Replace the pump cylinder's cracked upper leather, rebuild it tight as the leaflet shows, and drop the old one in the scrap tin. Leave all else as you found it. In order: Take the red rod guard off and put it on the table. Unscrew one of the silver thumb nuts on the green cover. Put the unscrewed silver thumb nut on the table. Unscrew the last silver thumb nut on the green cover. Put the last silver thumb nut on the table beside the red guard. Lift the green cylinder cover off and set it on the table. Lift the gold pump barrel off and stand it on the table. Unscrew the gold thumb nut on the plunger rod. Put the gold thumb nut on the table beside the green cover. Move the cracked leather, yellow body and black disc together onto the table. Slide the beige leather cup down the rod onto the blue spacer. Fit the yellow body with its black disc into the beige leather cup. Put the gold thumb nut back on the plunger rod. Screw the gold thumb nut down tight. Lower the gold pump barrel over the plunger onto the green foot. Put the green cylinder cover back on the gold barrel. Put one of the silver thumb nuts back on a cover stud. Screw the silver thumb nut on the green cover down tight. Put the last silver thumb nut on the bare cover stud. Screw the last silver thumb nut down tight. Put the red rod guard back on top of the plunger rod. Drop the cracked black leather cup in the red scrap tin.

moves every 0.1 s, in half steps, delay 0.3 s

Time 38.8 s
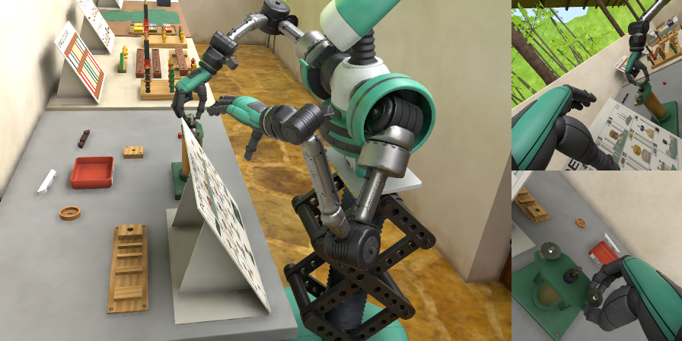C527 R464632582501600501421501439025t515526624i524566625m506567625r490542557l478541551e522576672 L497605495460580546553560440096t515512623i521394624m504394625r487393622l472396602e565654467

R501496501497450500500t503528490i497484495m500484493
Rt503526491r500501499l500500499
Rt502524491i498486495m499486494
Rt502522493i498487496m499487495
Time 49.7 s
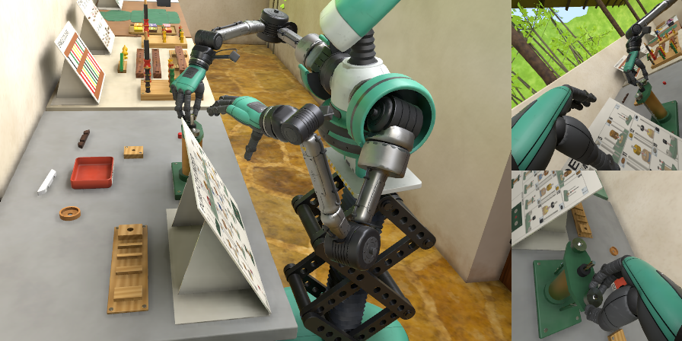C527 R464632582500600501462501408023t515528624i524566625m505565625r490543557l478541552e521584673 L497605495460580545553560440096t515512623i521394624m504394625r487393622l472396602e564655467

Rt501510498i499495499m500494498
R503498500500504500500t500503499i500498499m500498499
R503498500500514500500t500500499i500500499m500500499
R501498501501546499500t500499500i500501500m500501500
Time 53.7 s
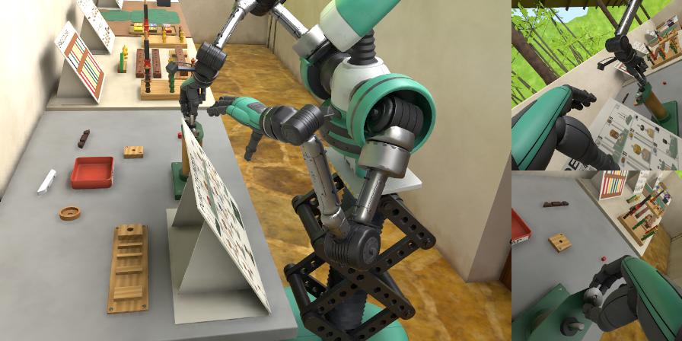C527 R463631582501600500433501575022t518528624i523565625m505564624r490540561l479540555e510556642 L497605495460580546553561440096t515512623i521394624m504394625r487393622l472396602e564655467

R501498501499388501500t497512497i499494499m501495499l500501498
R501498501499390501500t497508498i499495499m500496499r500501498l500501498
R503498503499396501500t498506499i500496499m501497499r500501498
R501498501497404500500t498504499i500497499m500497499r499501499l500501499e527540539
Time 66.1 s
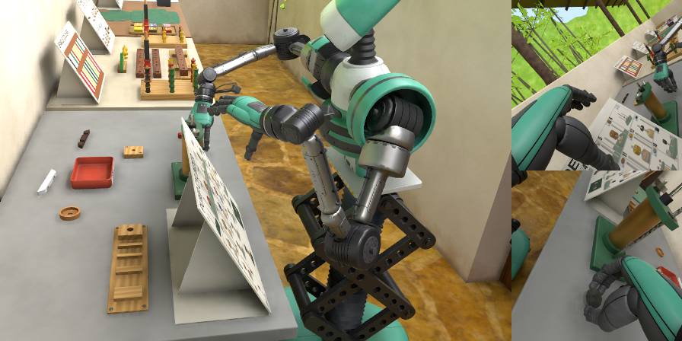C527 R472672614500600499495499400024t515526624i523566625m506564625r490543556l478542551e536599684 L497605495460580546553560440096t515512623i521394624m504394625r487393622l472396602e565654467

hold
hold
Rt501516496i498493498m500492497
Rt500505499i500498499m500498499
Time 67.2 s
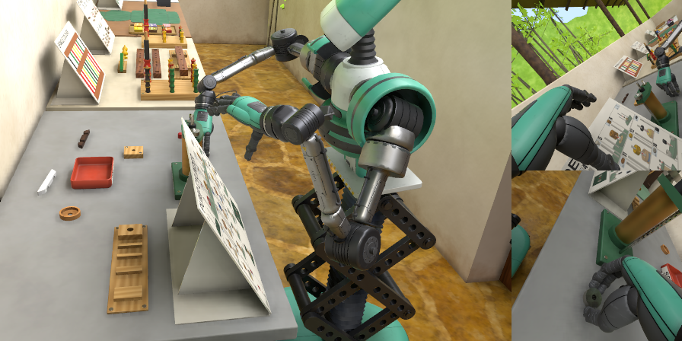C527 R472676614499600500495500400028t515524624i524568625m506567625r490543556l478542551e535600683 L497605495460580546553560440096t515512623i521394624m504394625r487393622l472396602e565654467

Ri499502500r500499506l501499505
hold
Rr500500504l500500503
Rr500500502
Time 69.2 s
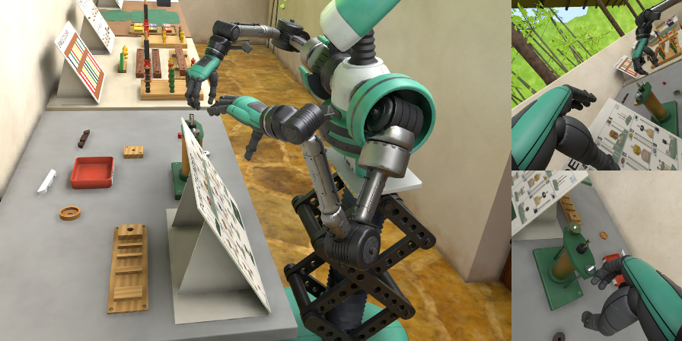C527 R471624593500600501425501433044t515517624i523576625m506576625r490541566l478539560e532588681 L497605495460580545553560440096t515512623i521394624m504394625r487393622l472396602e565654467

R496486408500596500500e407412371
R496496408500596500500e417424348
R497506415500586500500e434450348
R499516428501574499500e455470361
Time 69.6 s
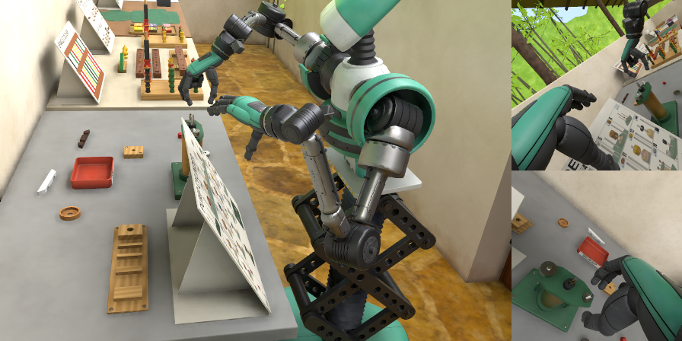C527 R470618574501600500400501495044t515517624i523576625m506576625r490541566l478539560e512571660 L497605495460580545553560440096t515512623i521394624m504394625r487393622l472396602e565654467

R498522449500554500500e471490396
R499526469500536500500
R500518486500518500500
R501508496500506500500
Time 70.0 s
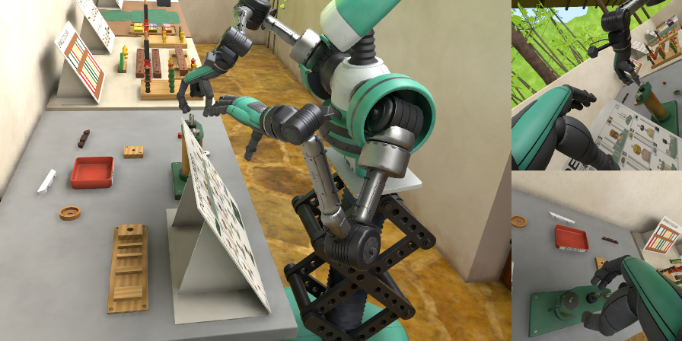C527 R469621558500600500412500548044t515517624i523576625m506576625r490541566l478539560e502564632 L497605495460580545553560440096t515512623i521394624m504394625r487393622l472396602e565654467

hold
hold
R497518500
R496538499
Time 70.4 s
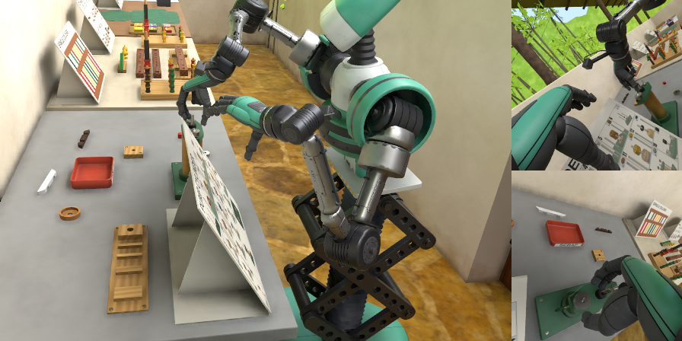C527 R469623557500600500416500555044t515517624i523576625m506576625r490541566l478539560e500565627 L497605495460580545553560440096t515512623i521394624m504394625r487393622l472396602e565654467

R497542500
R499534501
R500518500
R501506499
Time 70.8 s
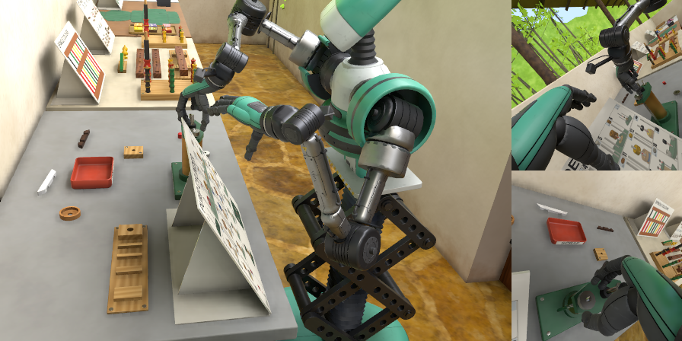C527 R469630556500600500416500555044t515517624i524576625m506576625r490541566l478539560e499568627 L497605495460580546553560440096t515512623i521394624m504394625r487393622l472396602e565654467

hold
hold
Rt500503500i500498500m500497500
Rt500508500i500492500m500492500
Rt500504500i500499500m500498500
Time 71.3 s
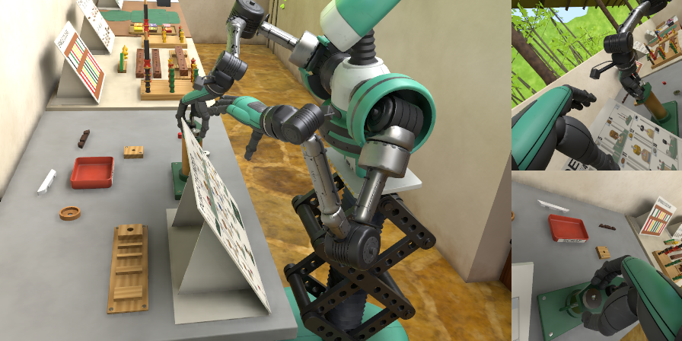C527 R469632556500600500416500555043t515517624i523576625m506576625r490541566l478539560e499569627 L497605495460580546553560440096t515512623i521394624m504394625r487393622l472396602e565654467

Rt501518496i499492498m500492497r500500498l501500498
Rt500502500i500497500m500496500r500499500l501500500
Rt500497501r500500501
Rt500500501i500502501m500501501r500500501l500500501
Rt502520494i499493498m500493497r500501498l500500499
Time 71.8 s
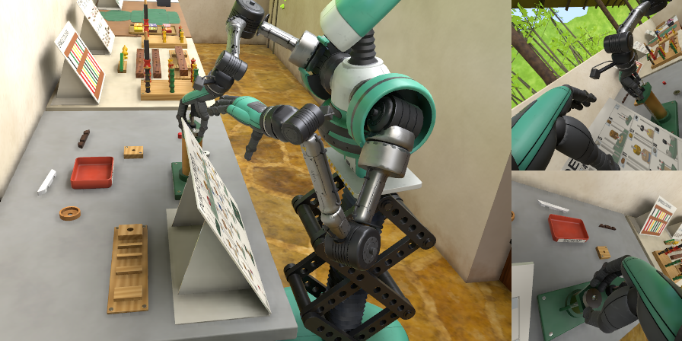C527 R469632556500600500416500555028t515526624i523569624m506568624r490540565l479539559e499569627 L497605495460580546553560440096t515512623i521394624m504394625r487393622l472396602e565654467

Rt504539485i498483495m500483493r500500497l500500497
Rt505545478i498479493m499480491r500500497
R499498501500492500500r500500497l501500497
R497500503500452500500t505541480r500500497e510496545
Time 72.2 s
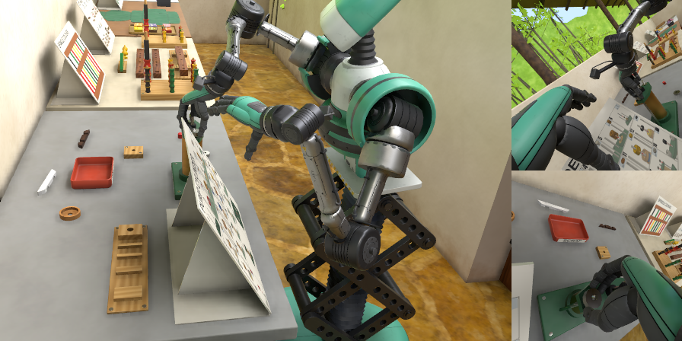C527 R469632556500600500416500555025t516527624i523567624m506566624r490541565l479539559e499569627 L497605495460580546553560440096t515512623i521394624m504394625r487393622l472396602e565654467

R497500503497410500500t504536484i498483494m501483493r500500497l501501498
R497500503497388500500t503530488i498487496m501487495r500500497l500500498e525520605
R497502503499384501500t501524492i498490498m501490497l500500498
R499502501499386501500t500518495i498493499m500493498r500501497l500500498e531536592
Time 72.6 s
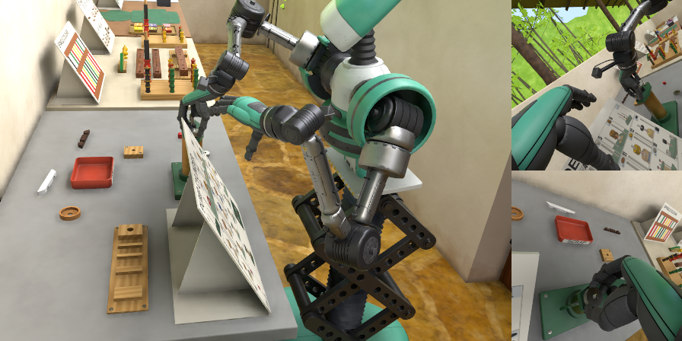C527 R469632556501600500406501533022t516528624i524566624m504565624r490540561l479539555e500569636 L497605495460580546553561440096t515512623i521394624m504394625r487393622l472396602e565654467

R500502500499390501500t499512497i499495499m500496499l500501498
R501502501497398500500t498508498i499497499m500497499
R501502501497406500500t499507498m500497499r499501499l500501499
R501502501497408500500t500510498i499495499m500495499l500501499
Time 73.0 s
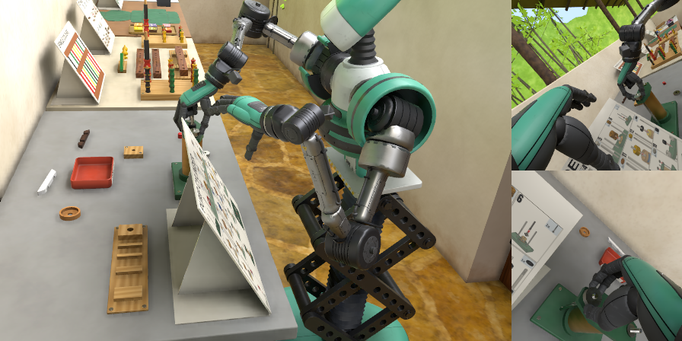C527 R469632557501600501413501451024t517528624i524567625m506566625r490541558l479540553e506576654 L497605495460580546553560440096t515512623i521394624m504394625r487393622l472396602e565654468

R501500501497408500500t500516496i499491498m500491497r500502500l500501500
R500500503499406499500t502526491i499486496m500486495r500501500e477562484
R500502503500398500500t502526490m500486494
R502502504499390499500t501524492
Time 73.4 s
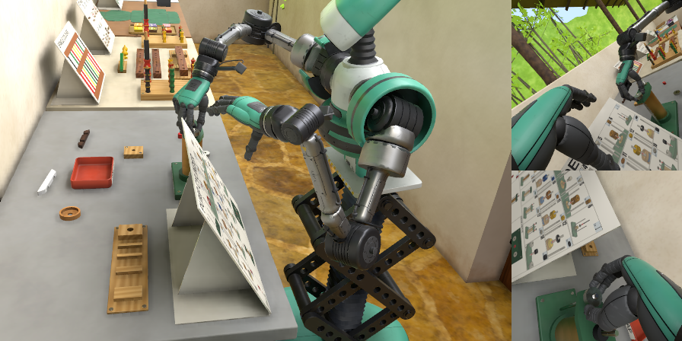C527 R469632557500600501465501406024t516528624i523568625m506567625r490542557l478541551e506584658 L497605495460580546553560440096t515512623i521394624m504394625r487393622l472396602e565654467

R503500503499384499500t501521493i498487496m500487495r500501499
R503500503500382500500t501519494i498488497m500489496l500500499
R502500504500384500500t502517494i498490497m500490496e467494398
R502500504500384500500t502515496i498492498m500491497
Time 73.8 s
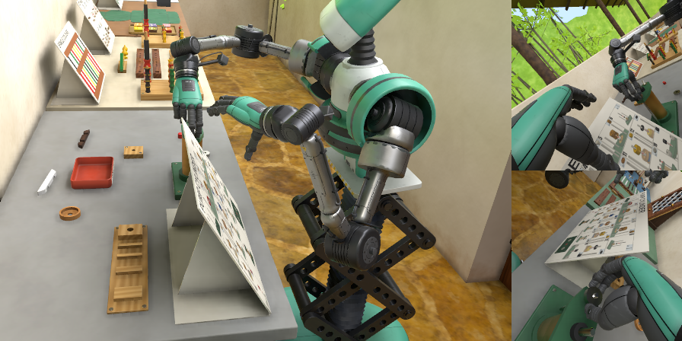C527 R468632557500600500541500409023t515529624i524567625m506567625r490543557l478542552e498594646 L497605495460580545553560440096t515512623i521394624m504394625r487393622l472396602e565654467

R502500504501390501500t503514496m500490496e486484401
R502502504501400501500t504517495m500489496e493468411
R503502503501404501500t504519494i499492498e505436422
R503500503501404501500t504521493i499491497e516410424
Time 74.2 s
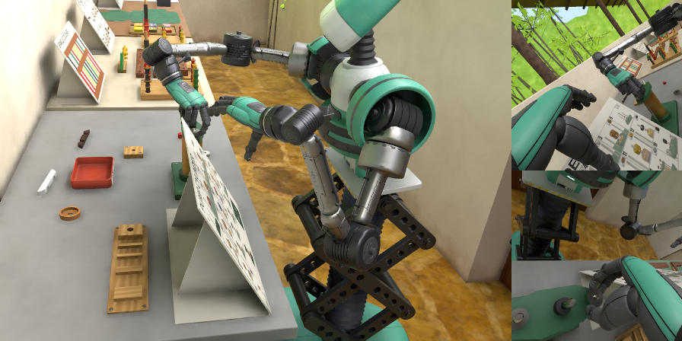C527 R469632556500600499596499472024t513528624i523566625m505567625r490543556l478542551e492593624 L497605495460580545553560440096t515512623i521394624m504394625r487393622l472396602e564654467

R502500504503408503500t503523493e523410434
R499500504503438503500t503525492e520446458
R500500506501474501500t502527491i499491497m501490496
Rt502526491
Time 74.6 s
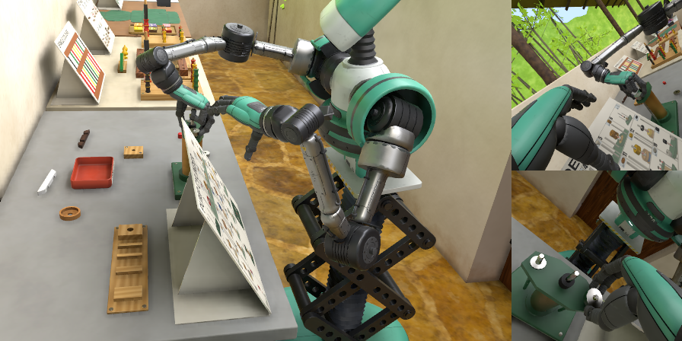C527 R469632556501600499591500542023t516526624i523565624m505564624r490543556l478542551e495577608 L497605495460580546553560440096t515512623i521394624m504394625r487393622l472396602e565654467

Rt501526491
Rt501522493i499492498m500492497
R500502506501504501500t501509498i499497499m500496499
R499502504501508501500t500499500i500501500m499500500
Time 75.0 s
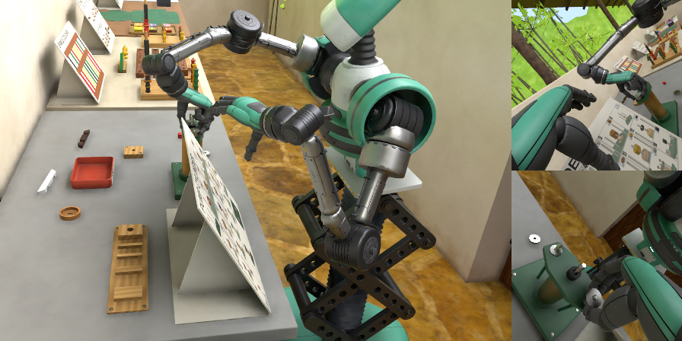C527 R469632556501600499580500560023t516526624i524565624m506564624r490543556l478542551e496575606 L497605495460580546553560440096t515512623i521394624m504394625r487393622l472396602e565654467

R499502504501544501500m500501500e499498516 Le500502500
R500502503501588501500t500499500i500502500m500502500
R499500504503610500500t501499500i500502500m500503500e495498567 Le500502500
R499498504503616500500t501498500i500504500m500504500e497506591
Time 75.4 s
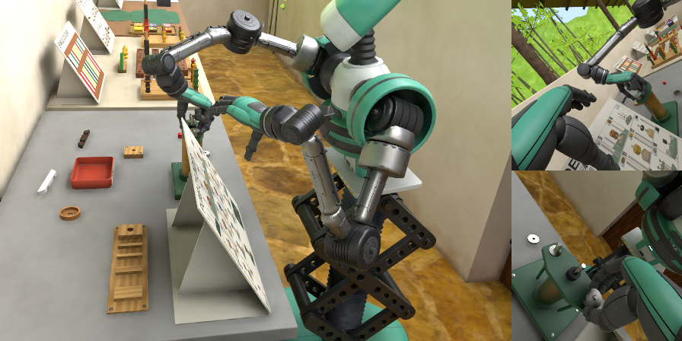C527 R469632556501600499584500555026t516524624i524566624m506565625r490543556l478542551e496575608 L497605495460580546553560440096t515512623i521394624m504394625r487393622l472396602e565654467

R500498503503618500500t501498500i500502500e499528615 Le500500500
R500498503500620500500m500503500r500499502l500499501e505542623
R499496501500620500500t500499500i500501501r500498503l500499504
R499496501500618500500t499500500i500502501m500502500r500498507l501498506
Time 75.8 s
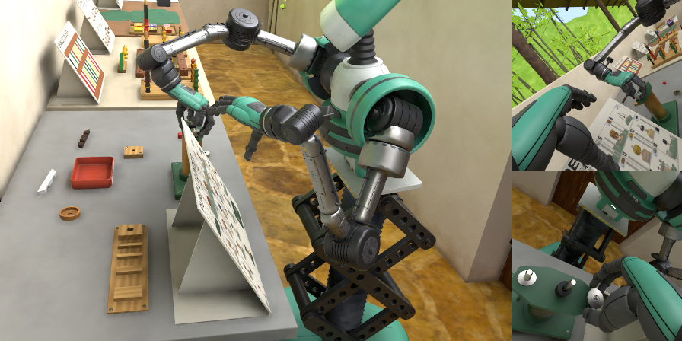C527 R469633557500600501598500478032t516522625i524569624m506569625r490543556l478542551e495578625 L497605495460580546553560440096t515512623i521394624m504394625r487393622l472396602e564655467

R500498500500618500500r500499504l501500504e547478596
R501498499500618500500i500501500l500500502
R501498499497608500500i500501500r500500502l500500502e550446552
R501498499497596500500
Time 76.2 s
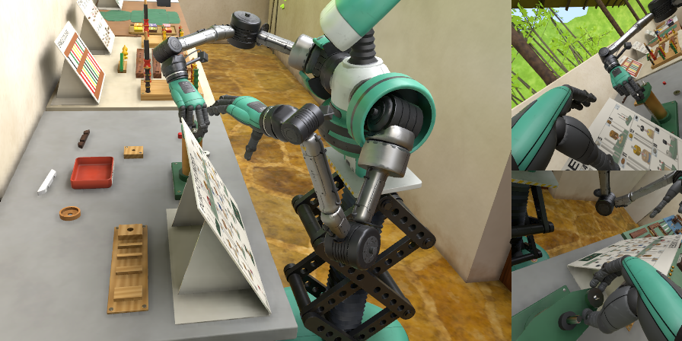C527 R469633557500600501546501411035t516521625i524571625m506572625r490541561l478540555e502579648 L497605495460580546553560440096t515512623i521394624m504394625r487393622l472396602e565654468

R501498499499588501500r500500502
R501498496499582501500r500500502l501500501e540412477
R503498497499578501500
R500498500500578500500l500500501e526434458
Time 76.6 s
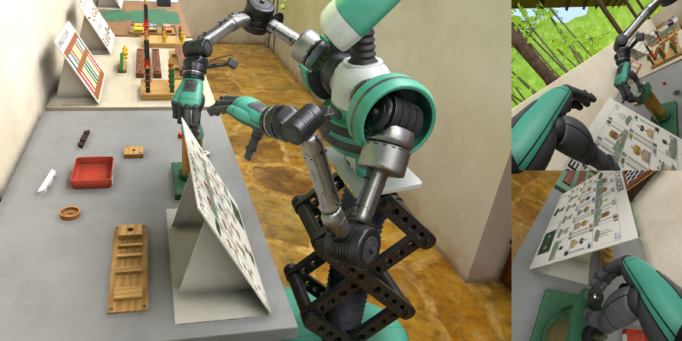C527 R469633557501600501472501404036t515521625i524572625m506572625r490541564l478540558e511566654 L497605495460580546553560440096t515512623i521394624m504394625r487393622l472396602e565654467

R500498500501580501500r500499501l500499501e500476470
R500498500501584501500e478506474
R499498501500590500500e466518466
R497498500500602500500
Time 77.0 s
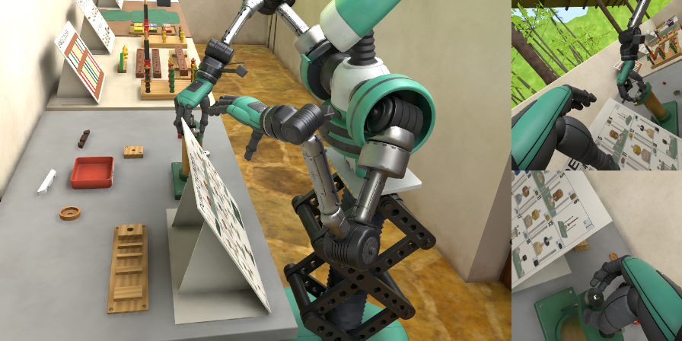C527 R469632557501600500424501435036t515521625i524572625m506572625r490541565l478540559e515553646 L497605495460580546553560440096t515512623i521394624m504394625r487393622l472396602e564654467

R499500499501612501500
R501498496503616500500
R503498497503600500500
R503500500501554501500
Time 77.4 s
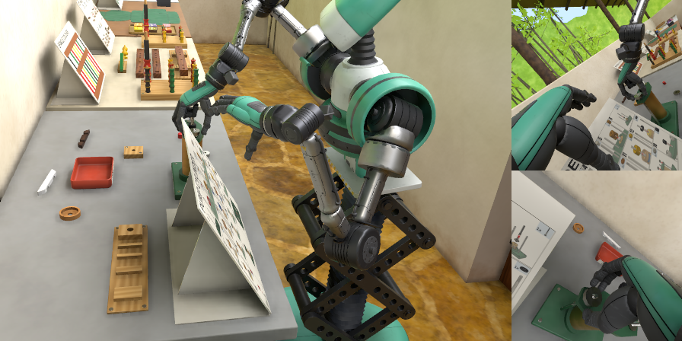C527 R468632557501600499400501501036t515521625i524572625m506572625r490540566l479539559e510553633 L497605495460580545553560440096t515512623i521394624m504394625r487393622l472396602e564654467

R501500501501516501500
hold
hold
R500500500500498500500t500505500i500496500m500497501
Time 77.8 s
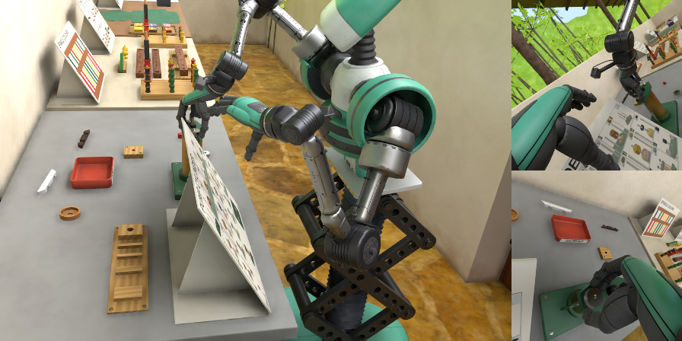C527 R469632556500600500416500554036t515521625i524572625m506572625r490540566l479539559e508552621 L497605495460580546553560440096t515512623i521394624m504394625r487393622l472396602e565654467

R499500499500494500500t500506500i500495500m500496501
R500498500500492500500m500496500e504494504
R501498501500486500500t500504499i500499500m500498499e506494511
R499500501500448500500t502520494i499491498m500491497r500500498l500500499
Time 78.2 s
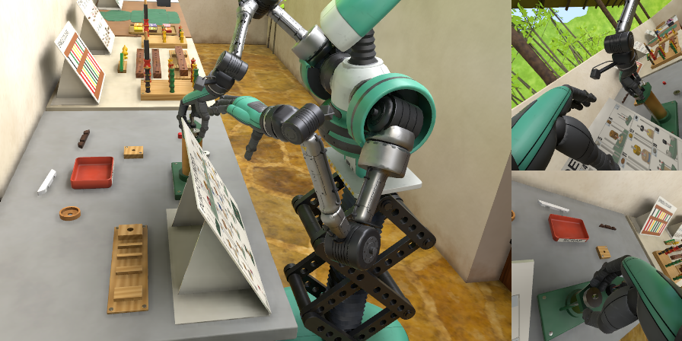C527 R469632557500600500416500554032t515524625i524570625m506571625r490540566l479539559e508552621 L497605495460580546553560440096t515512623i521394624m504394625r487393622l472396602e565654467

R499500501497408500500t504535485i498483494m500484493r500500497l501500497e510510589
R500498503497390500500t504540481i497481493m499482492r500500497
R499496501499386501500t503537483m499483493r500500497l501501497e513536609
R499496501499394501500t502536484i497481494r500500497
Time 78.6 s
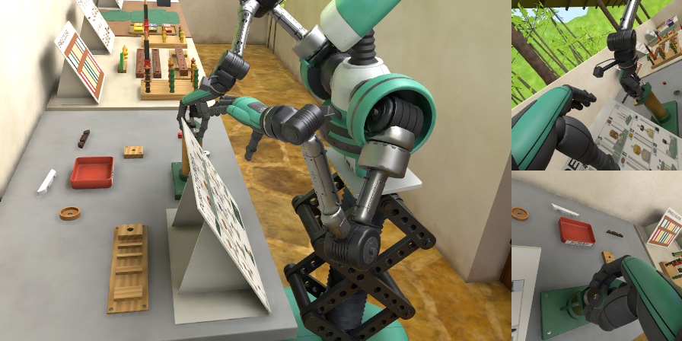C527 R469632556501600501404501528024t516527624i524566625m506567625r490540565l478539559e509553631 L497605495460580546553561440096t515512623i521394624m504394625r487393622l472396602e564654467

R499496501497402503500t501532486i498483494m501485494r500500497l501501498e510550578
R499496501496408502500t500527490i499486496m501488495r500500497l500500498
R500496500497412500500t499521493i499489497m501490497l500500498e492568547
R500496500497414500500t498516495i499492498m500493497r500501497l500500498e477596533
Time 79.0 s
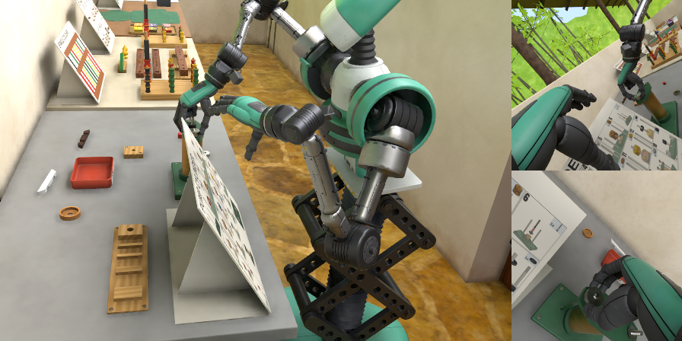C527 R469632557501600501413501450022t517529624i523567625m505566624r490540561l479540555e511561651 L497605495460580546553560440096t515512623i521394624m504394625r487393622l472396602e564654467

R499496501497410500500t499513496i499493498m501494498l500501498e467610518
R499498501499406501500t499511497i499495499m501495498e466600493
R500498503499400501500i499494498m500494498r499501499
R500498503499392499500t500516496i498491498m500491497l500501499
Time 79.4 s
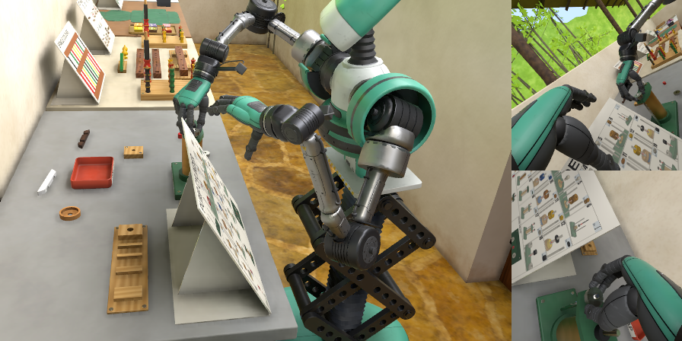C527 R469632557500600501462501408024t515528624i524567625m506567625r490541558l479540553e507580658 L497605495460580546553560440096t515512623i521394624m504394625r487393622l472396602e564655467

R500498503499386499500t501522493i498487496m500487495r499502499
R501498501499384501500t502524492i498486496m500486495
R501498501499384501500t502522492e464500398
R501498501500386500500t503521493e472484392
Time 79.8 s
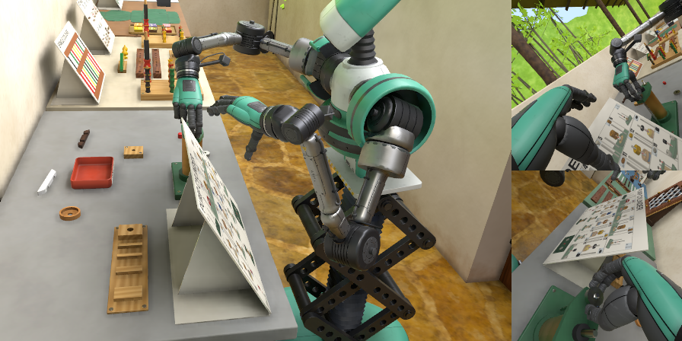C527 R469632557500600500537500407024t515529624i524568625m506568625r490542557l478541551e499592647 L497605495460580545553560440096t515512623i521394624m504394625r487393622l472396602e564654467

R501498501501386501500t503520493i498489496m500487495
R501498501501384501500t503520494i498490497m500488495e492478397
R504498501500386500500t503519494m500489496e506440409
R504498501501394501500t503520494i499491498e520408420
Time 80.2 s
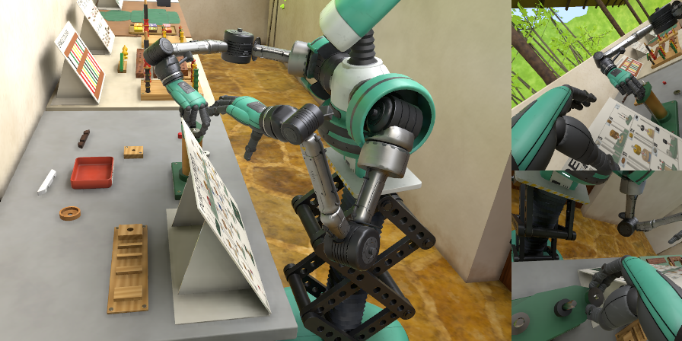C527 R469632557500600499594500467023t514529624i524566625m506567625r490543556l478542551e493591625 L497605495460580545553560440096t515512623i521394624m504394625r487393622l472396602e564654467

R503498503501408501500m500491497e525416436 Le501500501
R502498504501446501500i499492498
Rt501520494m500492497
Rt500518495i499494498m500494497
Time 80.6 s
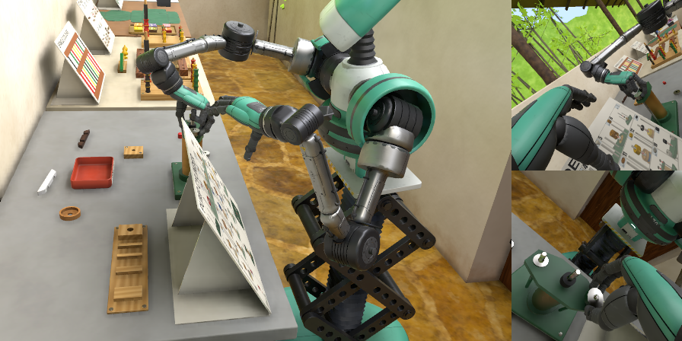C527 R469632556500600499589500546024t515527624i524565625m506566625r490543556l478542551e496576608 L497605495460580546553560440096t515512623i521394624m504394625r487393622l472396602e565654468

Rt500516495
Rt500511497i499496499m500496498
R502498504500504500500t501503500i500499500m500498500
R502498504500516500500t501500500i500501500m500501500e502494504
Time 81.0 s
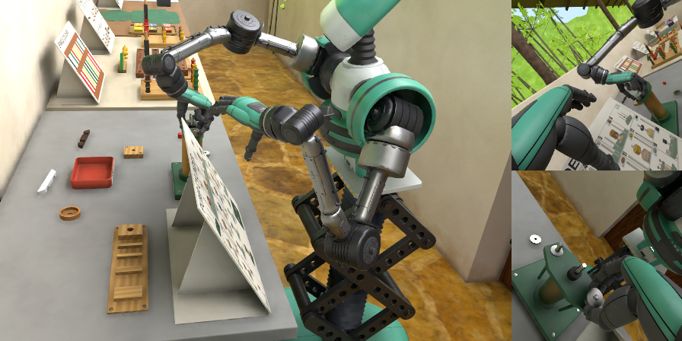C527 R469632556500600500580500560024t515527624i524565625m506566625r490543556l478542551e496575606 L497605495460580546553560440096t515512623i521394624m504394625r487393622l472396602e565654468

R502500504500556500500t501499500i500501500m500501500
R500500503501596501500t501499500i500502500m500502500e495502550 Le500502500
R500500503501614499500t501499500i500503500m500503500
R500500503500618500500t500497500i500505500m500505500r500499502l500499501e495516602
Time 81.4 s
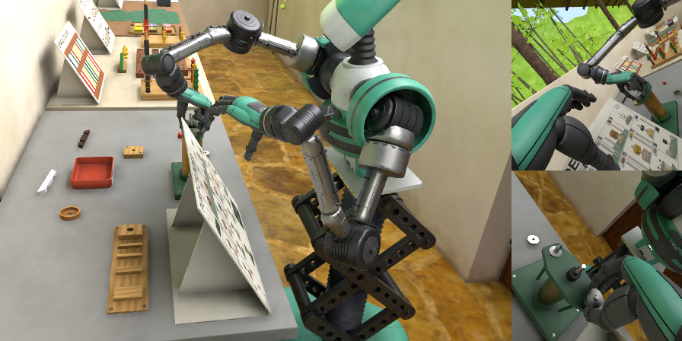C527 R469632557500600500586500551027t515524625i524566625m506567625r490543556l478542551e496575608 L497605495460580546553560440096t515512623i521394624m504394625r487393622l472396602e564654467

R501500501500618500500r501497503l500499504e501536619
R501498501499618499500r500498506l500499503e511542626
R501496501499618499500r500499504l501499505
R501498501499618499500t500500499r500500503e542488605 Le501498501
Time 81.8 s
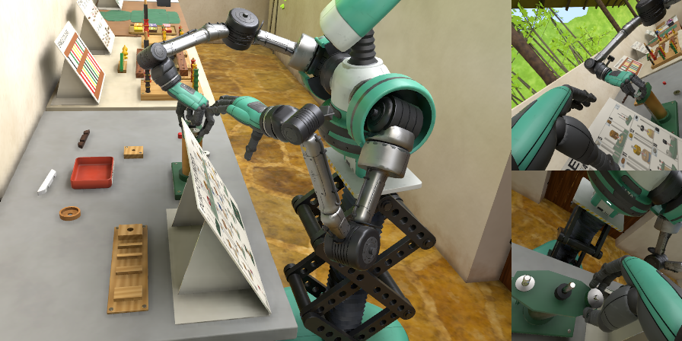C527 R469633557499600501596501471034t515522625i524570625m506571625r490542557l478541552e495579627 L497605495460580546553560440096t515512623i521394624m504394625r487393622l472396602e564655467

R501498499500618500500r500500502l500500503
R501498499500616500500t500501500r500500502l500500502e552456570
R503498497497604500500r500500502
R503498497496592502500r500500502e543434518
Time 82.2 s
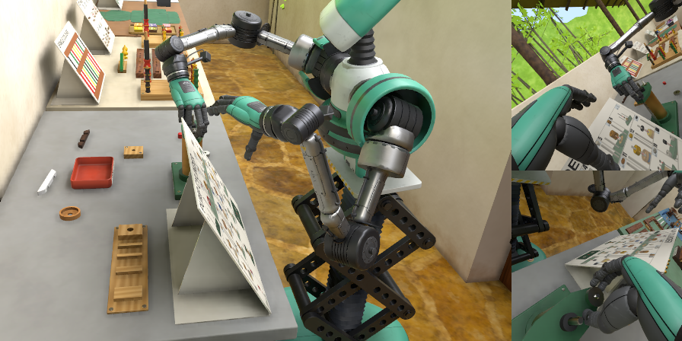C527 R468632557500600502540501408036t515521624i524572625m506573625r490540562l479540557e502578649 L497605495460580546553560440096t515512623i521394624m504394625r487393622l472396602e564654467

R503498497497586500500r500500502l501500501
R503498497497580500500
R503500497499576501500l500499501
R504500498500576500500e521442457
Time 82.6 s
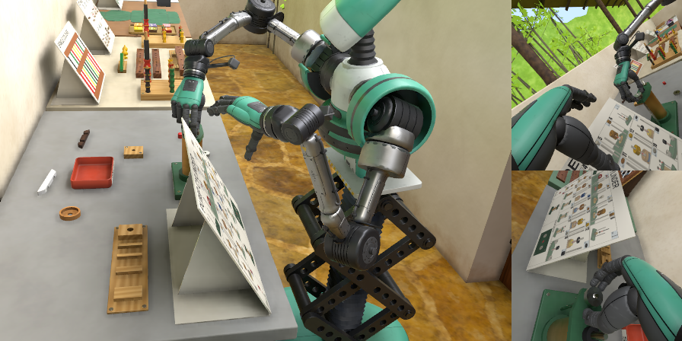C527 R468632557500600501467501405036t515522624i524572625m506573625r490540565l478540558e512564654 L497605495460580546553560440096t515512623i521394624m504394625r487393622l472396602e564654467

R503500500501582499500e496482469
R500500500501586501500e472514474
R500498500501594501500e463516454
R501498499500606500500
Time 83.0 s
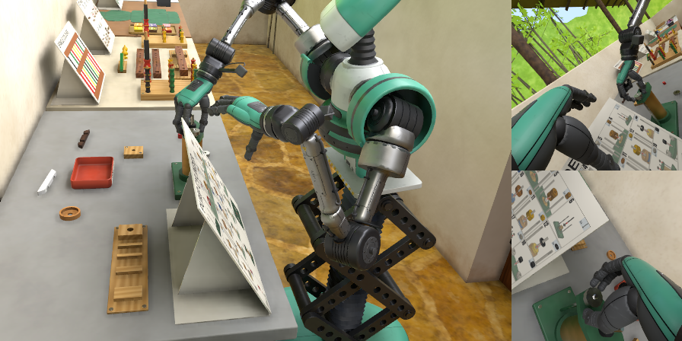C527 R469632557501600500421501439035t515522624i524572625m506573625r490540566l478539560e515553646 L497605495460580546553560440096t515512623i521394624m504394625r487393622l472396602e564654467

R501500496500612500500
R503500497503614500500e486482386
R504500498503586500500
R504500498503540500500
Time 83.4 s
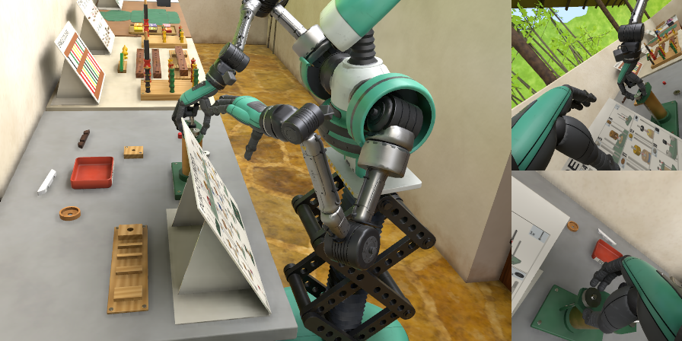C527 R468632557501600499400501508035t515522624i524572625m506573625r490540566l478539560e509553632 L497605495460580545553560440096t515512623i521394624m504394625r487393622l472396602e564654467

hold
hold
hold
hold
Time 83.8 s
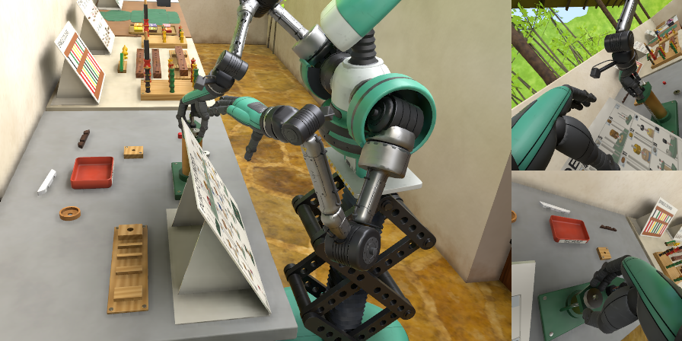C527 R469632556500600500416500555036t515522624i524572625m506573625r490540566l478539560e508551620 L497605495460580546553560440096t515512623i521394624m504394625r487393622l472396602e565654467

R500500500500496500500t500503500i500497500m500497500
R500500500500494500500t500505500i500496500m500496500
R499500501499494499500i500496500m500496500
R500500500499486499500t500504500i500496500m500496500
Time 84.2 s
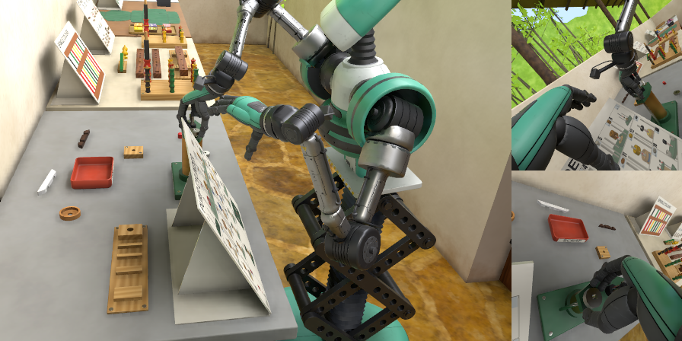C527 R469632557500600500416500554035t515522624i524572625m506572625r490540566l478539560e508551621 L497605495460580546553560440096t515512623i521394624m504394625r487393622l472396602e565654468

R500500500499448501500t500508498m500497499e507500548
R500498500499408501500t502526491i498489497m500490496r500500498l501501498
R500498503499390501500t504540482i497482493m499483492r500500497e513522609
R500498503499386501500t504539482i497482493m499482492l501501497
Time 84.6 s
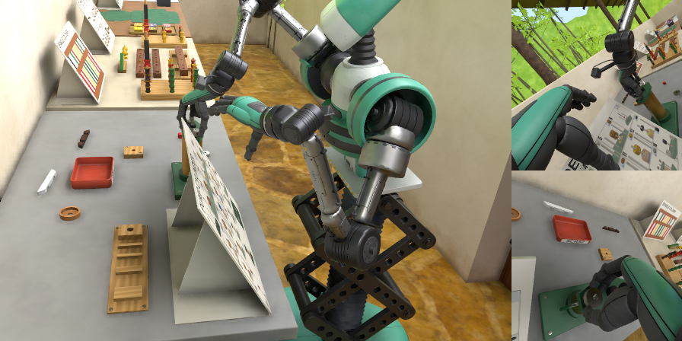C527 R468632556501600500410501544027t516525625i524567625m506568625r490540566l478539560e509552626 L497605495460580546553560440096t515512623i521394624m504394625r487393622l472396602e565654468

R499496501499394501500i498481493m499482492r500500497e512544596
R499496501497402500500t501535484m500483493r500500497l500500498
R499496501497408500500t500531487i498483494m501485494r500500497l500500498
R499496501496412502500t499526490i498487496m501489496r500500497l500500498e492572547
